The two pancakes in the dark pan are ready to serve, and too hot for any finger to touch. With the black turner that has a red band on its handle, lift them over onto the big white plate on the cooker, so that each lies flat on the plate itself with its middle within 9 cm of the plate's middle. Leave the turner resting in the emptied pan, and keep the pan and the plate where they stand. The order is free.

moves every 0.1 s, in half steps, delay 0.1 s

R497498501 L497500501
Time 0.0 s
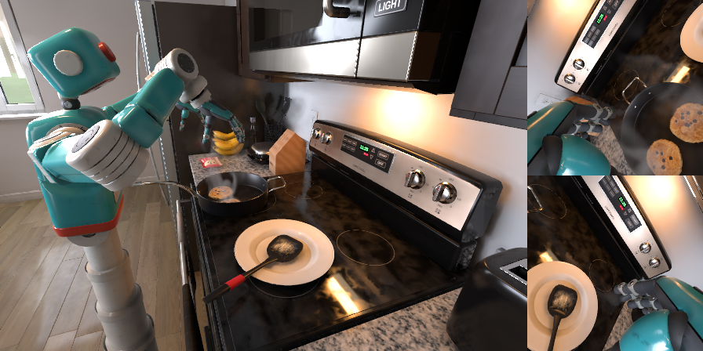C524 R477542385499600500595501532063t510492581i514569582m503570583r492570580l481569568e442535337 L446550448500600500405500467063t510508581i514431582m503430583r492430580l481431568e401531486

Rt505502501i500502499m500501500
Rt524517500i501506497m500506499r500503499
Rt538538491i502516491m500515497r499509497l498503498
R496500499t535555478i503521486m500522492r498519490l496506496 L496498499
Rt510560468i503519485m500524487r497521487l493511491
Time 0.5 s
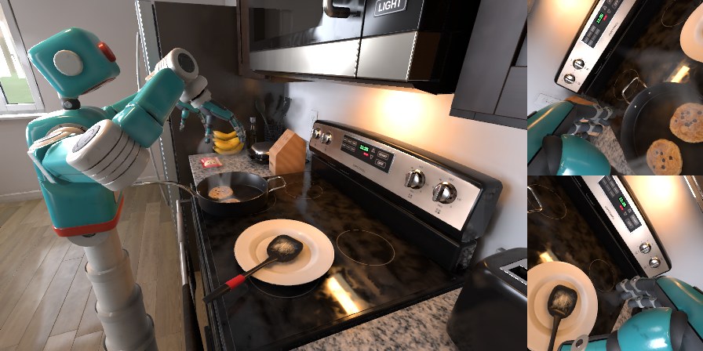C524 R478542385499600500595501532060t531506582i515575579m503576582r492573579l481569567e442534337 L446550448500600500405500467063t510508581i514431582m503430583r492430580l481431568e401531486

Rt490545473m500514491l494510490
Rt487524486i501503497m500509492r499506495l496505495
Ri500497502m500502497l498502497
Ri499486509m500494504r500497502l499501499
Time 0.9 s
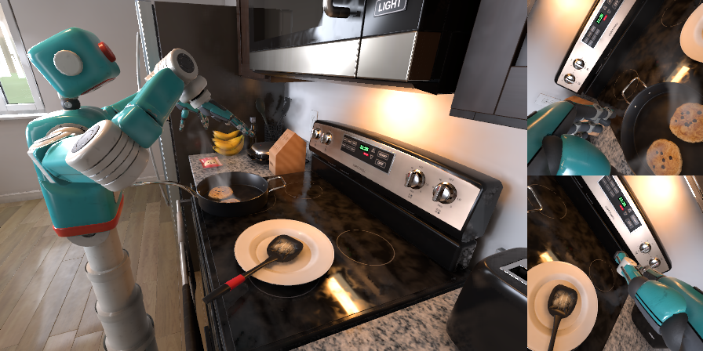C524 R477542385499600500595501532021t542565551i518594565m502598571r489594567l475579559e442535337 L446550448500600500405500467063t510508581i514431582m503430583r492430580l481431568e401531486

Rt501499501i498471508m501477510r501485508l501494504
Rt501498502i498466501m501463506r502470507l503481507
Rt500498502i499473495m501464499r502466502l504471503
Rt501498501m500478495r501474496l504475498
